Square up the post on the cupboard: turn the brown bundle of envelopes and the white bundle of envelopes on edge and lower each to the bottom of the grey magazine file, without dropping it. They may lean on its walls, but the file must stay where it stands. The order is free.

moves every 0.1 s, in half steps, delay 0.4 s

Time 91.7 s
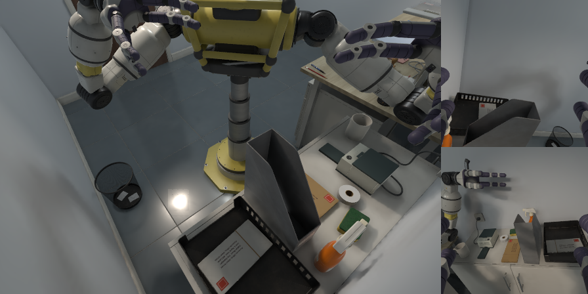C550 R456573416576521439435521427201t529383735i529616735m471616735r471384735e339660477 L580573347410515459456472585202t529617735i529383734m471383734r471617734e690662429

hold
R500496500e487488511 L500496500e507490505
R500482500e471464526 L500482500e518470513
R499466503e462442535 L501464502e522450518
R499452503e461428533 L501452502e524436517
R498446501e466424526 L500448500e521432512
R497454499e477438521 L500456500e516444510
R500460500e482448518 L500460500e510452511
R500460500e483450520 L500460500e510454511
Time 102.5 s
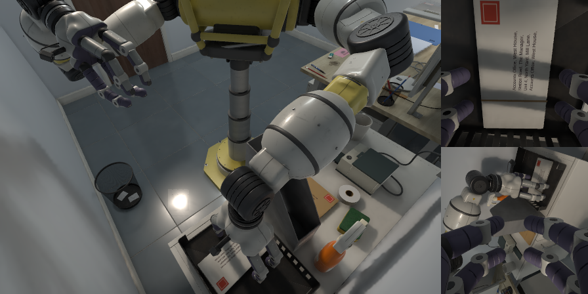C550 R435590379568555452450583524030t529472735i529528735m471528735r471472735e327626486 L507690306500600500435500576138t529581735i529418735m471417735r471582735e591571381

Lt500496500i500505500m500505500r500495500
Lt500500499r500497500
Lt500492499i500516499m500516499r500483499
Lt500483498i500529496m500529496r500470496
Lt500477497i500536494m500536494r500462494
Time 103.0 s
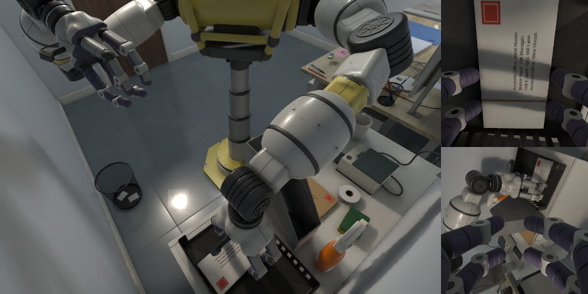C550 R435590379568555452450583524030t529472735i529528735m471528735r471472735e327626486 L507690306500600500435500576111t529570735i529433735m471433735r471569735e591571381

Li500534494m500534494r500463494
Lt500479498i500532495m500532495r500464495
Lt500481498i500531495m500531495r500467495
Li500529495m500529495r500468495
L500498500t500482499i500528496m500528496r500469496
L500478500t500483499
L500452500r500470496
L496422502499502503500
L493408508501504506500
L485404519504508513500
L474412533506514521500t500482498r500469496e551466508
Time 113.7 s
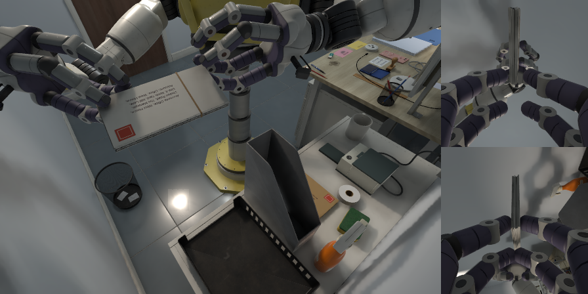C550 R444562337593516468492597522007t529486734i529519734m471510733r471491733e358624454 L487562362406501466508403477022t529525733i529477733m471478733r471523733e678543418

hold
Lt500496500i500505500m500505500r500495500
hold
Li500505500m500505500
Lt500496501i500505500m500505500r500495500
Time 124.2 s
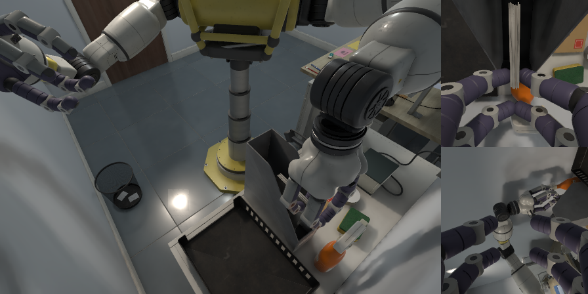C550 R421558345593515468492597522050t529462734i529538735m471538735r471463735e347622461 L550638311506599490584500554007t530517734i529484734m471491733r471510733e636545393

L500504500i501530486
L500504500i502530486
L500504500i502530486
L500504500i502530486
L500504500i502530486
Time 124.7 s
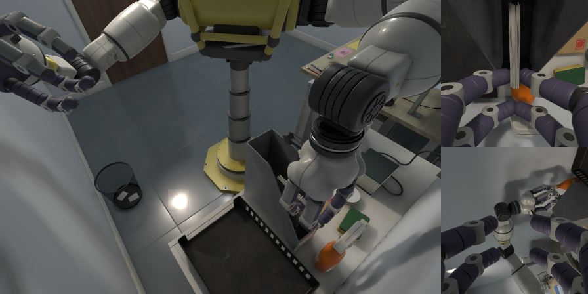C550 R421558345593515468492597522050t529462734i529538735m471538735r471463735e347622461 L550641311506599490584500554007t530517734i529484734m471491733r471510733e636546393

L500500500i502530486
Li502530486
Li502530486
Li502530486
Li502530486
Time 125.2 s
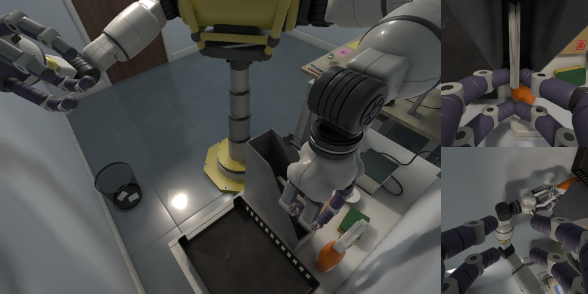C550 R421558345593515468492597522050t529462734i529538735m471538735r471463735e347622461 L550641311506599490584500554007t530517734i529484734m471491733r471510733e636546393

Li502530486
Li502530486
Li502530486
L496502497501500497500i502530486
L489502492504500494500i502530486
L482504487507500492500i502530486
L477504485506500490500i502530486
L478504487505500488500i502530486
L485504492504500491500i502530486
Li502530486
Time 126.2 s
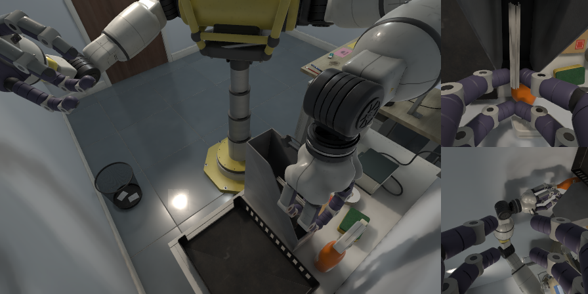C550 R421558345593515468492597522050t529462734i529538735m471538735r471463735e347622461 L548641309509599493584496554007t530517734i529484734m471491733r471510733e630547391

L499502498i502530486
Li502530487
Li502530486
Li502530486
Li502530486
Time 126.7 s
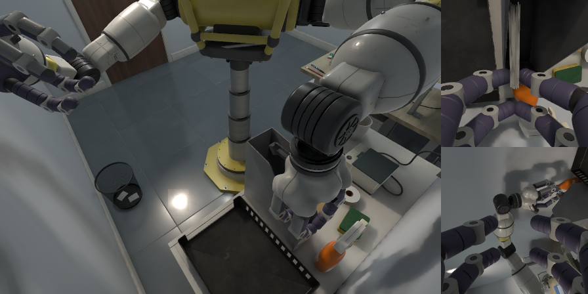C550 R421558345593515468492597522050t529462734i529538735m471538735r471463735e347622461 L545642308515599497583489554007t530517734i529484734m471491733r471510733e620548388

Li502530486
Lt500483493i501523491m500521490r500478490
Lt500494498i501508497m500507497r500492497
Lt500501500i500499500m500499500r500501500
Lt500503500i500497500m500497500r500503500
Lt500505500i500496500m500496500r500505500
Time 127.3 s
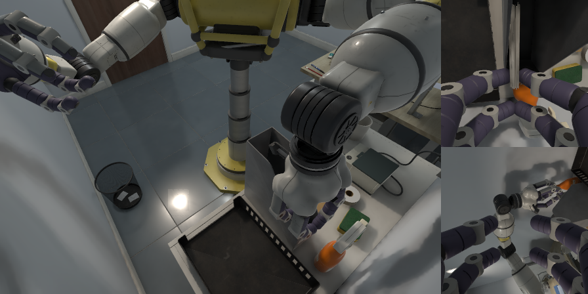C550 R421558345593515468492597522050t529462734i529538735m471538735r471463735e347622461 L545642308515599497584489554007t530517734i529484734m471491733r471510733e620548388

Lt500511500i500489500m500486501r500513501
Li500491500m500486501
Lt500504500i500495500r500510501
Lt500499500
Lm500498500
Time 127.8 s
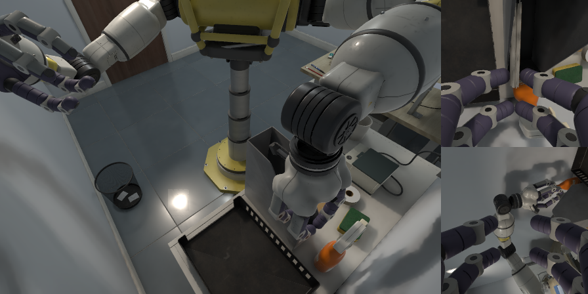C550 R421558345593515468492597522050t529462734i529538735m471538735r471463735e347622461 L545642307515599497584489554019t530523735i529478734m471485734r471516734e620548388

Lr500501500
Lr500501500
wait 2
L502496499
L503476496
L506454495t500506500i500494500m500494500r500506500
L521444505499506498500t500518500i500482500m500482500r500518500e517470516
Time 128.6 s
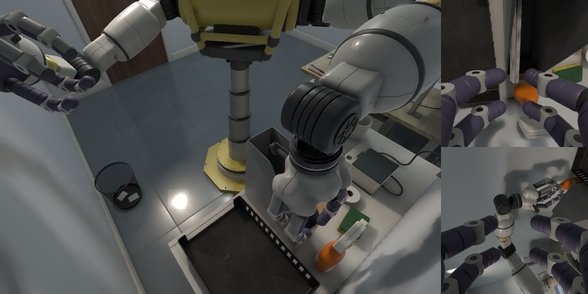C550 R421558345593515468492597522050t529462734i529538735m471538735r471463735e347622461 L545642307515599497584489554028t530527735i529473734m471474734r471527735e620548388

L538450523499510498500t500528500i500471500m500471500r500529500e543466523
L559458542500516500500t500532500i500464500m500463500r500536500e576470531
L573466557500522500500t500537500i500461500m500461500r500539500e598476538
L577470569499524498500t500534500i500461500m500461500r500540500e605482544
L573472575503526496500t500537500i500461500m500463500r500538500e599488546
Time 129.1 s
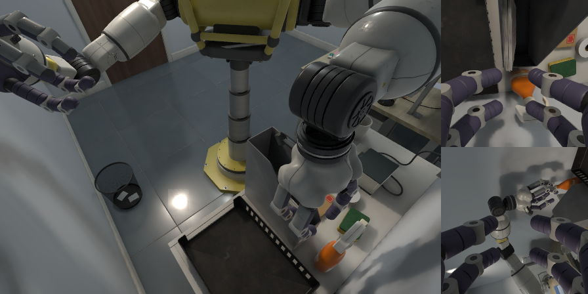C550 R420558345593515468492597522050t529462734i529538735m471538735r471463735e347622461 L549631309515599495586489551060t530544735i529458734m471458735r471542735e625542391

L567478580504528496500t500524500i500472500m500472499r500528499e589492545
L560486584505530493500t500515500e580496543
L550496591506532490500t500509499e567500540
L539506595508532489500e555502535
L521518595507532487500e537502524
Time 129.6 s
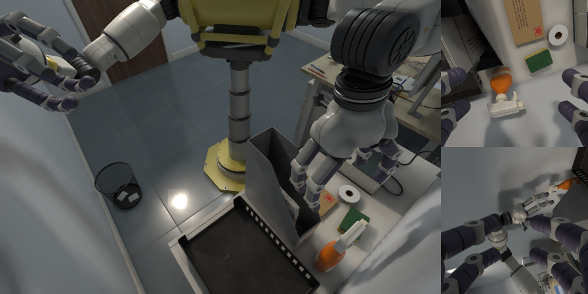C550 R421558345593515468492597522050t529462734i529538735m471538735r471463735e347622462 L569623327515598489595489529173t530599735i529400735m471401735r471600735e653537404

L505530594507532487500t500499500e520502513
L485542590509532487500i500501499
L472552588509532487500
L463562579507532487500e470498481
L459570574505532488500i500503501m500499500e458496474
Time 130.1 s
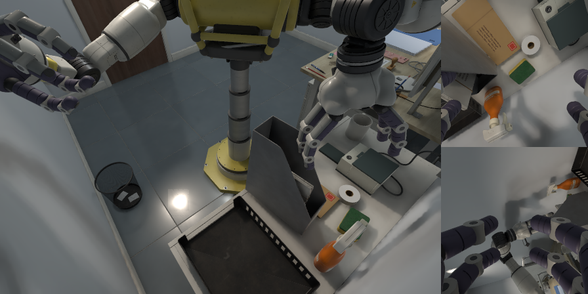C550 R421558345593515468492597522050t529462734i529538735m471538735r471463735e347622461 L578625352519597484598480498187t530607734i529394735m471395734r471605735e669538413

L455578567504530487500i500505502e446500464
L452580560503530487500m500499500e439504459
L453584548502530490500e441512458
L456586542501530493500e436518458
L461594533501530493500i500501501e436526456
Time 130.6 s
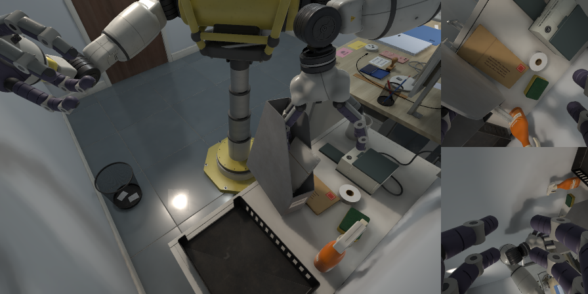C550 R421558345593515468492597522050t529462734i529538735m471538735r471463735e347622461 L569642373525594478590469469186t530605735i529394734m471395735r471605735e662537408

L504504496499500498500
L502508499499500498500i500499500
hold
hold
Lm500501500
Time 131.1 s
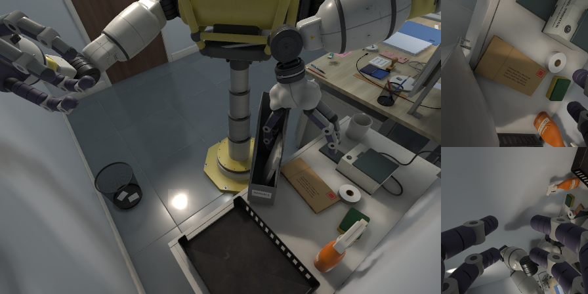C550 R421558345593515468492597522050t529462734i529538735m471538735r471463735e347622461 L562654380527593474582464455184t530605735i529396735m471394735r471605735e651539402

Lt500496500i500502500r500496500
R500500500 L500498500501500502500t500496501i500505501m500506501r500494501
L498496501504502503500t500491502i500514503m500515503r500485503
L498496501504502504500t500485503i500523504m500524504r500477504
L498496501504500504500t500481503i500528504m500529504r500472504
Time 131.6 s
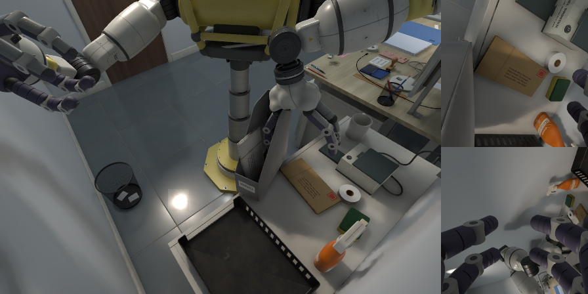C550 R421558345593515468492597522050t529462734i529538735m471538735r471463735e347622461 L562654380527593473582463455183t530604735i529396735m471395735r471605735e651538402

L498494501504500504500
L496494502504502504500t500492500i500514501m500515501r500487501
L496496502504502504500t500498499i500504500m500506500r500496500
L498496501504500504500t500501500m500502500r500499500
L498494501504500504500t500497499i500507496m500509496r500492496
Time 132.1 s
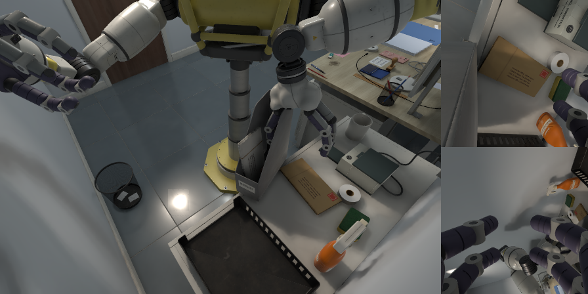C550 R421558345593515468492597522050t529462734i529538735m471538735r471463735e347622461 L561653380524594476582468453133t530583738i529424740m471423739r471575739e654539403

L498494501504502504500t500501497i500485495m500483495r500513495
L498496501t500499497i500485496m500488496r500512496
L496496502504500503500t500499498i500490498m500491498r500511498
L496496500504500504500
L499496498504500504500t500494500i500501500m500502500r500497500
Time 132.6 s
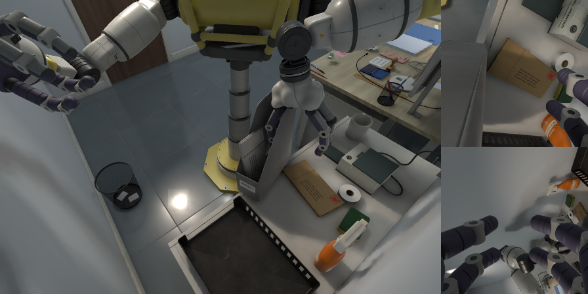C550 R421558345593515468492597522050t529462734i529538735m471538735r471463735e347622461 L560652381520596480583473451122t530579737i529431737m471430737r471567737e657541404

L502496499504502504500i500504500m500505500r500496500
L500494500504502504500t500495500i500504500m500505500r500495500
L500494500503500505500t500499500i500509500r500495500
L500496500504500504500t500496500m500505500r500495500
L498496501504502504500t500493500i500504500m500505500r500495500
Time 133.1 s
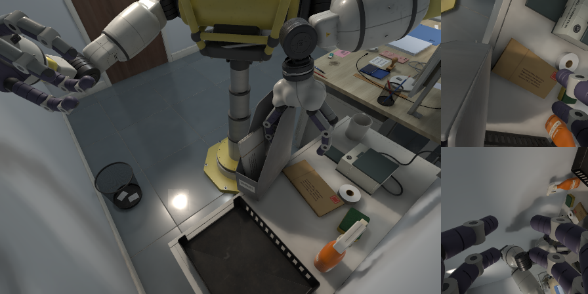C550 R421558345593515468492597522050t529462734i529538735m471538735r471463735e347622461 L559650381516597484583478449130t530576735i529420735m471421735r471577735e660542405

L497496499504502504500t500504500i500507500m500508500r500492500
L496496502504500504500i500504500m500505500r500495500
L496500502504500504500i500507500m500508500r500492500
L496502502m500505500r500495500
L496500502504502503500i500508500m500508500r500492500
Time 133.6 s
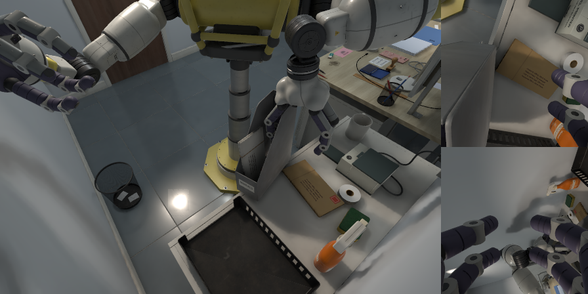C550 R421558345593515468492597522050t529462734i529538735m471538735r471463735e347622461 L559649381512598487583483447115t530570735i529429735m471429735r471570735e664544406

L495500503504502504500i500510500m500505500r500495500
L495500503504500504500m500508500r500492500
L495502503504500504500m500505500r500495500
L495500503504502504500i500505500m500508500r500492500
L496500502504502504500i500506500m500505500r500495500
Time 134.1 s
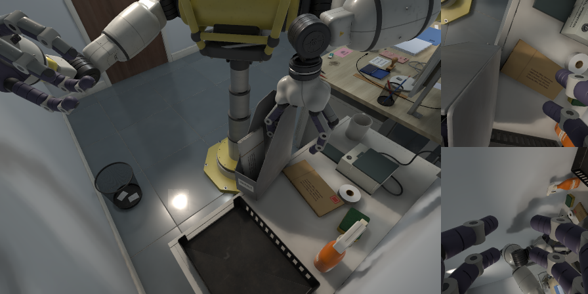C550 R421558345593515468492597522050t529462734i529538735m471538735r471463735e347622461 L557649382509599491583488446113t530577735i529439735m471439735r471560735e665546406

L496500502504500504500i500509500m500508500r500492500
L495502503504500504500i500506500m500505500
L495502503503502505500i500506500m500505500r500495500e506502504
L496500502502502504500i500505500m500505500r500495500
L498500501501500502500m500505500
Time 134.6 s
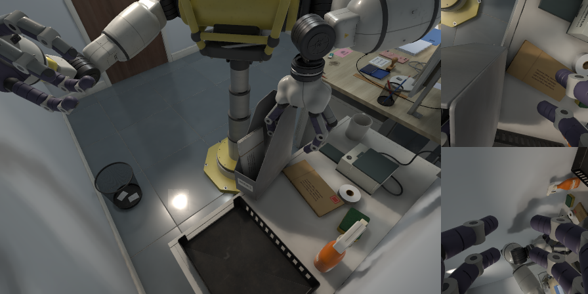C550 R421558345593515468492597522050t529462734i529538735m471538735r471463735e347622461 L556649383505600495583493445103t530577735i529449735m471448735r471551735e667548406

Lt500494500i500507499m500506499r500494499
Lt500485499i500517495m500516496r500484496
Lt500477498i500527491m500526492r500473492
Lt500478498i500528491m500529491r500472491
Lt500479497i500523493m500525493r500476493
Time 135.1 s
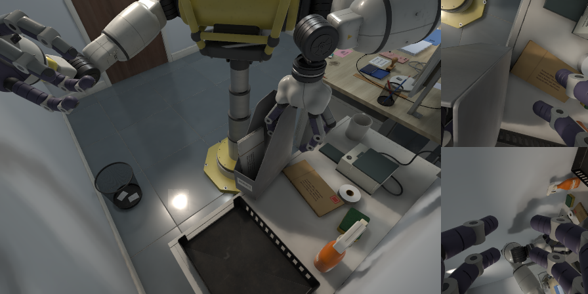C550 R421558345593515468492597522050t529462734i529538735m471538735r471463735e347622461 L555649383503600497583496444095t530577735i529456735m471455735r471544735e668548407

Lt500482497i500520496m500521495r500480495
Lt500494502i500465510m500470509r500530509
Li500458511m500460510r500538510
Li500459508m500458508r500538508
Li500488501m500488501r500514502
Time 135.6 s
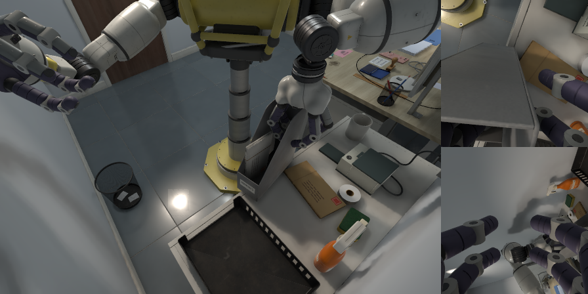C550 R421558345593515468492597522050t529462734i529538735m471538735r471463735e347622461 L555649383502600497583496444026t530543732i529492725m471486727r471510725e668548407

Li500501499m500504498r500500499
Li500505499m500509498r500496499
Lm500507499
Lm500503500
hold
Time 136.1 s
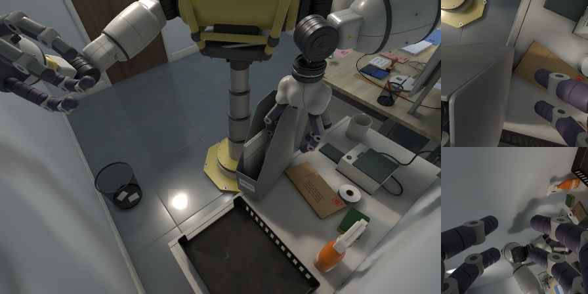C550 R421558345593515468492597522050t529462734i529538735m471538735r471463735e347622461 L555649383502600496583496444066t530544735i529453735m471450735r471547735e668548407

hold
hold
hold
hold
L500498500501500502500t500499500i500501500m500501500r500499500
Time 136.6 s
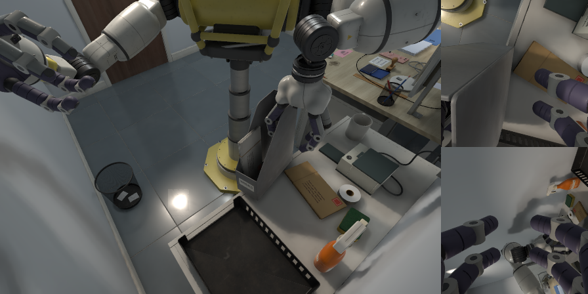C550 R421558345593515468492597522050t529462734i529538735m471538735r471463735e347622461 L555649383503600496583496444063t530544735i529456734m471456735r471544734e668548407

L500498500504502503500t500495499i500506499m500506499r500494499
L499498503504502504500t500491497i500513497m500513497r500487497
L497500504505502506500t500485496i500521494m500522494r500479494
L496500506504504504500i500518495m500519494r500482495
L497500504502504504500t500491497i500513496m500515495r500486496
L497498504502504504500t500492499i500508499m500509499r500492499
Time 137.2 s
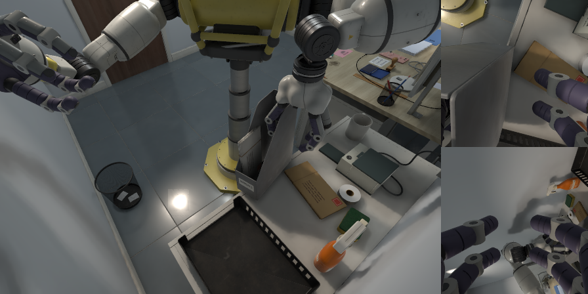C550 R421558345593515468492597522050t529462734i529538735m471538735r471463735e347622461 L555649383501600498582498443057t530541734i529458734m471458734r471541734e669549407

L499498503504502504500t500498501i500500502m500501502r500500502
L499498503504502504500t500499502i500499503m500500503r500502503
L497500504503504505500t500508505i500488506m500488506r500513506
L497500504504504507500t500507503i500492504m500492504r500508504
L498500505505502506500t500503502r500506503
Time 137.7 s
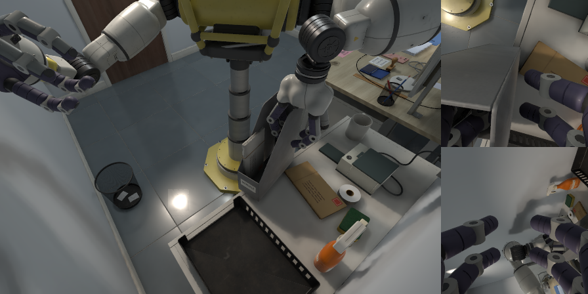C550 R421558345593515468492597522050t529462734i529538735m471538735r471463735e347622461 L554649385497600501580503441018t530524730i529480728m471480729r471519728e671551408

L497500504505502506500m500501500
L497498504505502506500t500494499i500506498m500507498r500494498
L497498504505504506500t500490497i500514496m500515495r500486495
L499498503503504505500t500484494i500524491m500524491r500476491
L499500503503502505500t500485494i500521492m500521492r500479492
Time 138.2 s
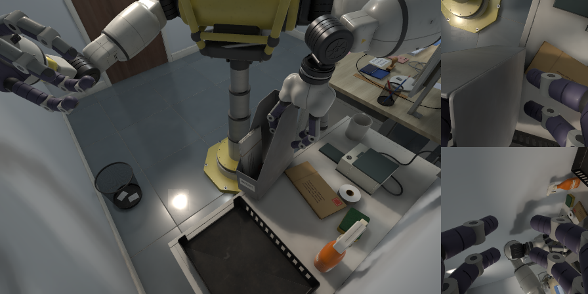C550 R421558345593515468492597522050t529462734i529538735m471538735r471463735e347622461 L553649386492600505578509439034t530530734i529471734m471471734r471529734e674554409

L497498504503502505500t500488495i500517493m500517493r500483493
L497498504502502504500t500491496i500513495m500516493r500484493
L497498504501504502500t500491497
L497498504
L498498501501502502500
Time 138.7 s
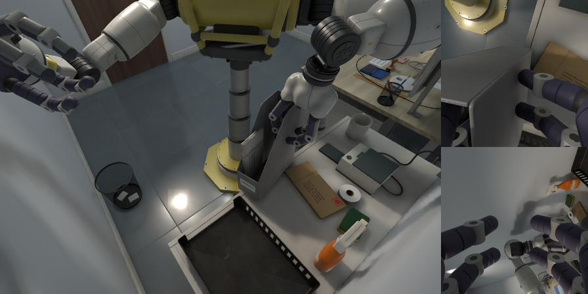C550 R421558345593515468492597522050t529462734i529538735m471538735r471463735e347622461 L552648387487599509576516437000t530516730i529490728m471488729r471513729e677556410

Lt500492497i500512495
L500498500t500493497i500511495m500514494r500486494
Lt500494497i500510495
Li500510496m500513494r500487495
Li500509496m500512494
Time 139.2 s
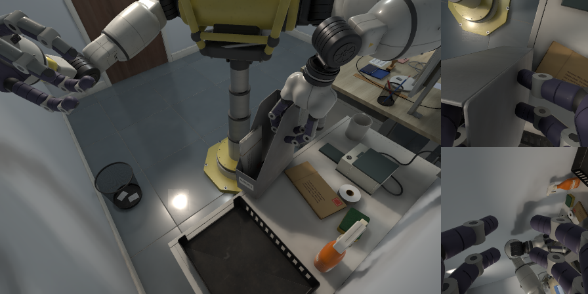C550 R421558345593515468492597522050t529462734i529538735m471538735r471463735e347622461 L552648388486599510574517435000t530515730i529490728m471489729r471512729e677557410

Lr500488495
L500496500t500495498m500512495
Li500508497
hold
Lm500512494r500489495
Li500507497m500511495
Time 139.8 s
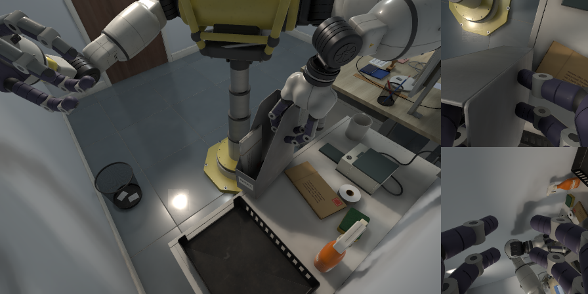C550 R421558345593515468492597522050t529462734i529538735m471538735r471463735e347622461 L552648388486599510574517435000t530515730i529490728m471488729r471513729e677557410

L503494496502500504500t500496498
L506488495504500504500r500490496e512500510
L507484492505500506500
L505482493505498506500
L507482492505500506500t500495498m500512494r500489495
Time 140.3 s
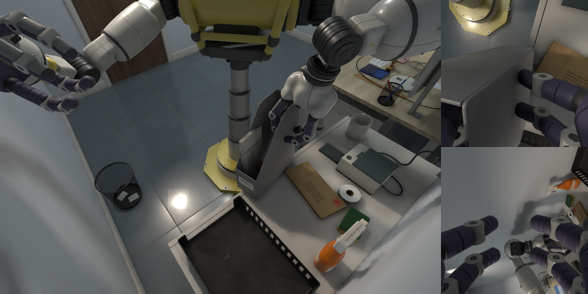C550 R421558345593515468492597522050t529462734i529538735m471538735r471463735e347622461 L551648388486598511574517435000t530515730i529490729m471488730r471513729e677557410

L507482492505500506500
L507482492505500506500
L505484493504500504500
L504490494502500504500
L502496499
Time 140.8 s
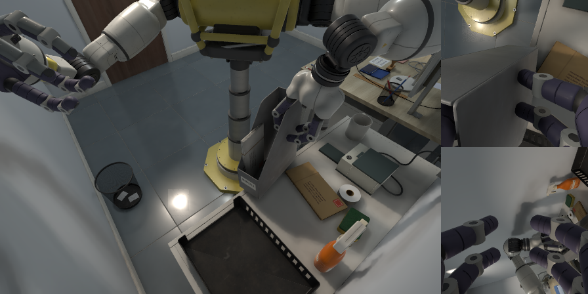C550 R421558345593515468492597522050t529462734i529538735m471538735r471463735e347622461 L553644386482597516573524436000t530516730i529490729m471488730r471513729e680558412

hold
hold
L500498500501500502500
hold
L501498497499498503500
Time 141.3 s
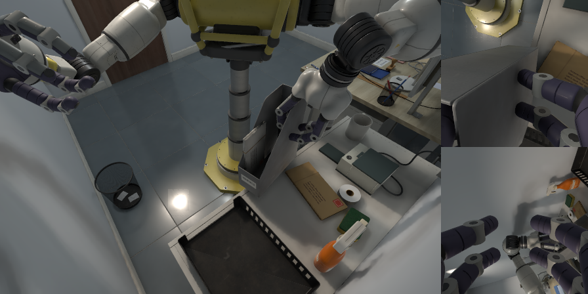C550 R421558345593515468492597522050t529462734i529538735m471538735r471463735e347622461 L554641385479596519573528437000t530516730i529490729m471488730r471513729e681559413

L503498496500490504500
L504498496500482504500
L506498495501478506500r500488495e521502521
L505496493501476506500
L507494492501476506500
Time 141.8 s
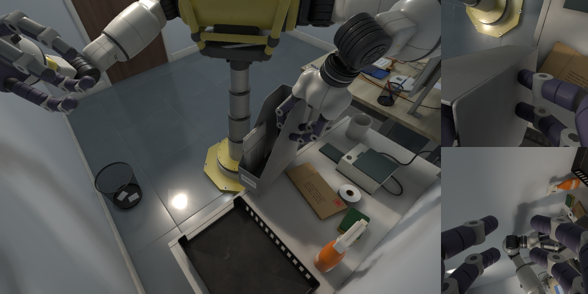C550 R421558345593515468492597522050t529462734i529538735m471538735r471463735e347622461 L554641385479596518574528438000t530516730i529490729m471488730r471513729e682560413

L507496492500476504500
L507498492500476504500
L503498492500478504500
L502498490500478504500
L501498488500476504500
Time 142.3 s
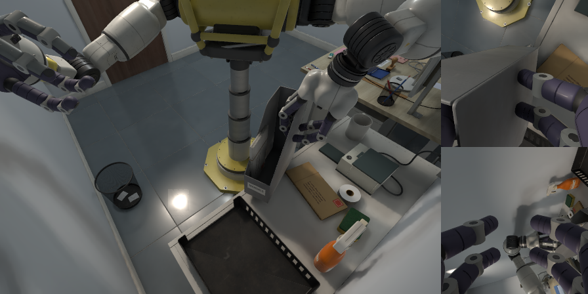C550 R421558345593515468492597522050t529462734i529538735m471538735r471463735e347622461 L555641383472595514584531456000t530516730i529490729m471488730r471513729e688561418

L498498487500476504500t500496499
L495498485499478503500e501490506
L492498484499478503500e495486503
L491496482499476503500i500507497r500489495e496492502
L494498483498476501500e498496501
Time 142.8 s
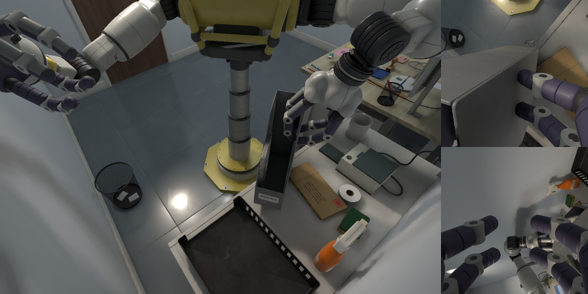C550 R421558345593515468492597522050t529462734i529538735m471538735r471463735e347622461 L556641380467594508591534476000t530516730i529490729m471488730r471513729e691562421

L494498483498476501500t500497498i500506497
L492498484498476501500m500511494r500490495
L491498482496476502500
L491498482497476504500t500496499i500507497m500513494r500489495
L489500483499478503500t500494498i500509496m500514493r500486494
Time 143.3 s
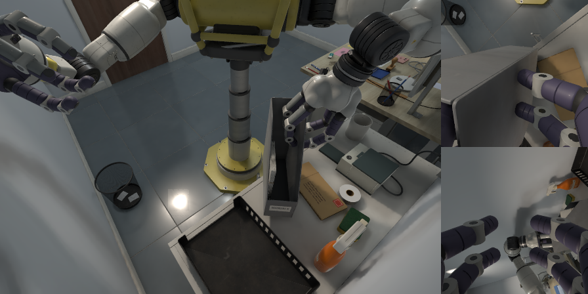C550 R421558345593515468492597522050t529462734i529538735m471538735r471463735e347622461 L554641375466594502594534497001t530516730i529490729m471488730r471513730e690559421

L487500482498478501500m500515492
L484500477498476501500
L481498476498476501500t500495498m500514493e476478487
L478500473498476501500i500508496r500487494
L472498471496476502500t500496498m500513493
